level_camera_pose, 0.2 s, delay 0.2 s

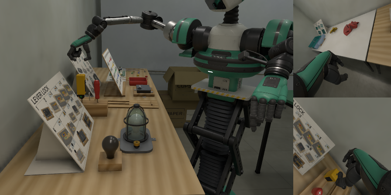R -332 190 1139, -3 100 0, -91 -2 -41, 22, tips 16 20 107, 17 70 108, 6 44 74, -10 40 66, -22 39 60. L 311 248 566, 0 100 0, 62 0 79, 15, tips 15 -26 125, 15 -68 126, 6 -43 74, -10 -40 66, -21 -39 59. Base. Camera 488, 1 31 95, 100 -4 0
R417548535497600500409498459022t500500500i500500500m500500500r500500500l500500500 L578562391500600500562500579015t500500500i500500500m500500500r500500500l500500500 B500500500

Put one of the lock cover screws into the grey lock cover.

R416564553496600500401496485013t501505499i501496499 L578562391501600500562500579015l500499499
